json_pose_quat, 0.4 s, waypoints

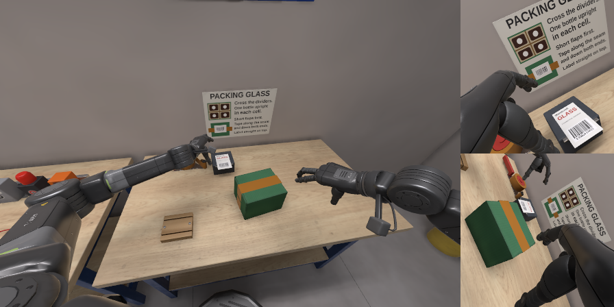R 432 -177 253, 34 4 -94, 45 87 20, 96, tips 15 -12 123, 24 106 124, 7 106 125, -10 40 66, -22 39 60. L 596 241 202, 48 -20 -86, -87 -24 -43, 96, tips 15 13 123, 23 -106 124, 6 -107 125, -10 -40 67, -21 -39 61. Base. Head 13 40. Camera 75 20 657, 74 18 -64, 23 -97 0
{"right": {"position": [0.432, -0.177, 0.253], "rotation": [0.162, 0.246, 0.954, 0.062], "gripper": 0.096, "thumb": [0.015, -0.012, 0.123], "index": [0.024, 0.106, 0.124], "middle": [0.007, 0.106, 0.125], "ring": [-0.010, 0.040, 0.066], "little": [-0.022, 0.039, 0.060]}, "left": {"position": [0.596, 0.241, 0.202], "rotation": [0.078, -0.745, 0.611, -0.255], "gripper": 0.096, "thumb": [0.015, 0.013, 0.123], "index": [0.023, -0.106, 0.124], "middle": [0.006, -0.107, 0.125], "ring": [-0.010, -0.040, 0.067], "little": [-0.021, -0.039, 0.061]}, "base": [0.000, 0.000, 0.000], "head": [0.233, 0.697]}

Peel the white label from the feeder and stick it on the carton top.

{"right": {"thumb": [0.015, -0.011, 0.123], "index": [0.024, 0.105, 0.124], "little": [-0.021, 0.039, 0.060]}, "left": {"position": [0.590, 0.218, 0.176], "rotation": [0.135, -0.715, 0.631, -0.269], "gripper": 0.082, "thumb": [0.015, 0.002, 0.124], "index": [0.023, -0.091, 0.125], "middle": [0.006, -0.094, 0.125], "ring": [-0.010, -0.041, 0.066], "little": [-0.021, -0.039, 0.059]}, "head": [0.232, 0.696]}
